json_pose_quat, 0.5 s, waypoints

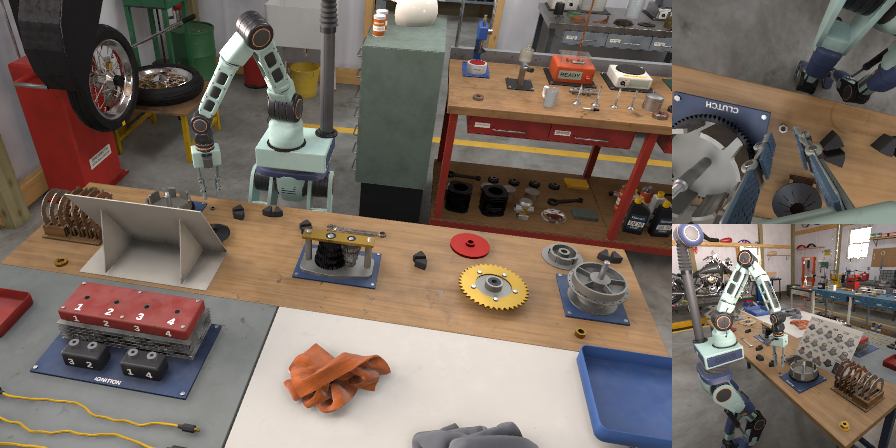R 263 -228 73, 0 0 -100, -46 89 0, 33. Base. Camera 1819 469 1111, -81 -12 -58, -17 99 3
{"arm": {"position": [0.263, -0.228, 0.073], "rotation": [0.001, -0.234, 0.972, 0.002], "gripper": 0.033}, "base": [0.000, 0.000, 0.000]}

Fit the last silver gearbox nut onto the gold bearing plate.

{"arm": {"position": [0.266, -0.229, 0.048], "rotation": [0.001, -0.064, 0.998, 0.002]}}
